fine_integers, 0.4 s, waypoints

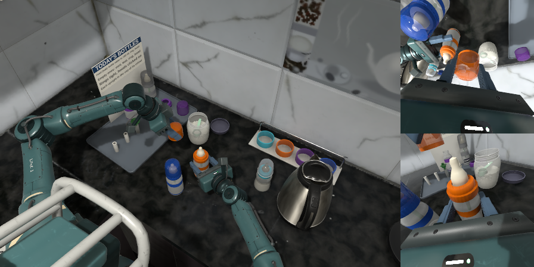R 545 214 69, 25 93 -26, 97 -25 0, 52. L 521 302 188, 42 -27 -86, 54 84 0, 48. Base. Camera 88 -248 998, 45 45 -77, 69 -72 -2
54461,21450,6908,-16153,-12455,-12333,5249,52071,30174,18756,7360,25209,-2029,4769,0,0,0

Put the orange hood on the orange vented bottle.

54457,21454,6896,-16137,-12465,-12333,4620,54186,21729,19941,11002,24040,-3064,4619,-10,-4,1
